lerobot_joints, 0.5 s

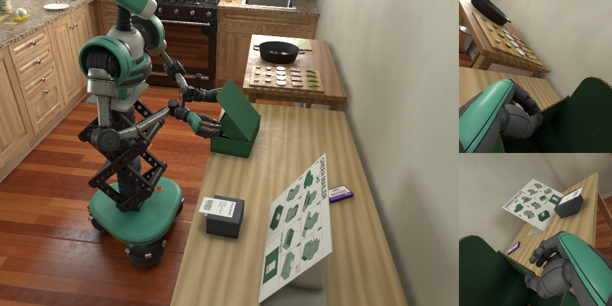R joints 8 29 -45 123 -56 -79 159, 486 -146 141, 95 23 -20, 24 -97 0, 20, tips 15 29 124, 21 63 125, 4 65 125, -13 64 122, -28 67 110. L joints 25 32 -60 117 -48 -86 165, 511 107 142, 94 -29 -19, -30 -96 0, 0, tips 15 -43 123, 17 -55 124, 4 -56 125, -13 -52 122, -27 -54 110. Torso joints 269. Base. Camera 742 -1461 935, -12 81 -57, 98 18 5
{"right_j1.pos": 7.6, "right_j2.pos": 29.0, "right_j3.pos": -44.9, "right_j4.pos": 123.0, "right_j5.pos": -56.0, "right_j6.pos": -79.4, "right_j7.pos": 158.6, "right_grip.pos": 21, "right_thumb_x.pos": 15.2, "right_thumb_y.pos": 29.0, "right_thumb_z.pos": 124.1, "right_index_x.pos": 21.0, "right_index_y.pos": 63.2, "right_index_z.pos": 124.9, "right_middle_x.pos": 4.1, "right_middle_y.pos": 65.0, "right_middle_z.pos": 125.3, "right_ring_x.pos": -12.6, "right_ring_y.pos": 64.0, "right_ring_z.pos": 121.7, "right_little_x.pos": -27.7, "right_little_y.pos": 66.6, "right_little_z.pos": 109.7, "left_j1.pos": 24.8, "left_j2.pos": 31.9, "left_j3.pos": -59.7, "left_j4.pos": 117.2, "left_j5.pos": -48.2, "left_j6.pos": -85.8, "left_j7.pos": 164.9, "left_grip.pos": 0, "left_thumb_x.pos": 14.8, "left_thumb_y.pos": -43.1, "left_thumb_z.pos": 122.6, "left_index_x.pos": 17.0, "left_index_y.pos": -55.2, "left_index_z.pos": 124.0, "left_middle_x.pos": 3.7, "left_middle_y.pos": -55.8, "left_middle_z.pos": 125.1, "left_ring_x.pos": -12.8, "left_ring_y.pos": -51.7, "left_ring_z.pos": 121.8, "left_little_x.pos": -27.2, "left_little_y.pos": -54.0, "left_little_z.pos": 109.5, "t1.pos": 268.6, "forward.pos": 0.0, "left.pos": 0.0, "turn_left.pos": 0.0}

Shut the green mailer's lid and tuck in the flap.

{"right_j1.pos": 0.4, "right_j2.pos": 48.6, "right_j3.pos": -35.3, "right_j4.pos": 137.4, "right_j5.pos": -45.7, "right_j6.pos": -76.7, "right_j7.pos": 156.6, "right_grip.pos": 34, "right_thumb_x.pos": 15.0, "right_thumb_y.pos": 22.5, "right_thumb_z.pos": 124.6, "right_index_x.pos": 21.1, "right_index_y.pos": 71.8, "right_index_z.pos": 125.3, "right_middle_x.pos": 4.1, "right_middle_y.pos": 71.6, "right_middle_z.pos": 125.3, "right_ring_x.pos": -12.6, "right_ring_y.pos": 72.3, "right_ring_z.pos": 121.7, "right_little_x.pos": -27.5, "right_little_y.pos": 73.6, "right_little_z.pos": 109.2, "left_j1.pos": 24.8, "left_j2.pos": 32.0, "left_j3.pos": -59.5, "left_j4.pos": 117.1, "left_j5.pos": -47.6, "left_j6.pos": -85.6, "left_j7.pos": 164.8, "left_grip.pos": 0, "left_thumb_x.pos": 20.0, "left_thumb_y.pos": -76.5, "left_thumb_z.pos": 102.8, "left_index_x.pos": 20.1, "left_index_y.pos": -37.2, "left_index_z.pos": 116.1, "left_middle_x.pos": 4.4, "left_middle_y.pos": -45.9, "left_middle_z.pos": 120.9, "left_ring_x.pos": -12.8, "left_ring_y.pos": -51.7, "left_ring_z.pos": 121.8, "left_little_x.pos": -27.3, "left_little_y.pos": -54.4, "left_little_z.pos": 109.5, "t1.pos": 268.3, "forward.pos": 0.0, "left.pos": -0.1, "turn_left.pos": 0.0}
